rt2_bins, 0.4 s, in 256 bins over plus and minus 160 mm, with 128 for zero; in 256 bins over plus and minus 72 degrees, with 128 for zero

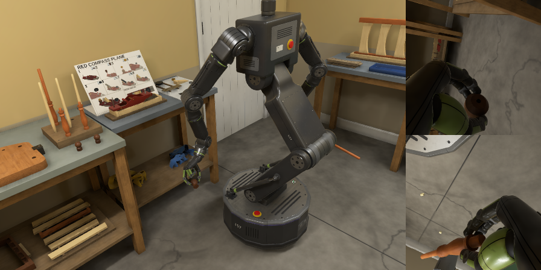R -104 -342 523, -99 13 -10, 10 -3 -99, 17, tips 14 26 124, 23 57 125, 5 57 125, -10 43 56, -22 41 51. L 178 396 463, -48 21 -85, -40 -92 0, 31, tips 15 -24 124, 24 -70 125, 5 -70 125, -10 -43 56, -22 -42 51. Base. Camera -831 1222 1443, 65 -59 -48, -70 -71 -7

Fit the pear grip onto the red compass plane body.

0 128 128 128 128 128 128 252 127 128 128 128 128 128 128 128 128 128 128 128 128 128 128 128 128 128 128 128 128 213 128 128 128 128 128 128 128 128 128 128 128 128 128 128 128 103 207 127
